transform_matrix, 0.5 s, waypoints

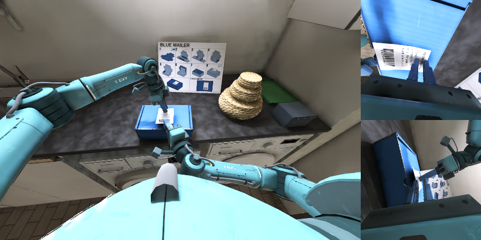R 437 21 107, 93 35 -11, 13 -3 99, 12. L 551 27 91, 0 -21 -98, 100 -9 2, 12. Base. Head -5 47. Camera 108 -7 480, 68 -6 -73, -9 -100 0
right matrix: -0.346 0.131 0.929 0.437 0.935 -0.032 0.353 0.021 0.076 0.991 -0.111 0.107; gripper: 0.012
left matrix: 0.095 0.995 0.000 0.551 0.973 -0.093 -0.211 0.027 -0.211 0.020 -0.977 0.091; gripper: 0.012
base: 0.000 0.000 0.000
head: -0.089 0.821

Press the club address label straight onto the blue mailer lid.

right matrix: -0.392 0.131 0.910 0.419 0.916 -0.029 0.399 -0.045 0.079 0.991 -0.109 0.119; gripper: 0.026
left matrix: 0.094 0.996 -0.005 0.519 0.972 -0.093 -0.217 0.031 -0.216 0.015 -0.976 0.112; gripper: 0.025
